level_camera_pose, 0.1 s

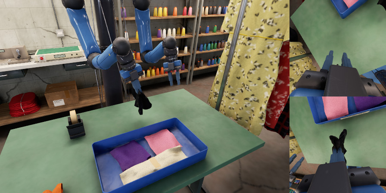R -34 357 697, 30 95 2, -87 28 -40, 3. L 170 381 834, 16 93 -34, -92 27 30, 30. Base. Camera 548, 0 49 87, 100 1 0
R491589424530595502413528460003 L543595459516593466408527530030 B500500500

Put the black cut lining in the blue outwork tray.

R491588420535594503415534460003 L543595458
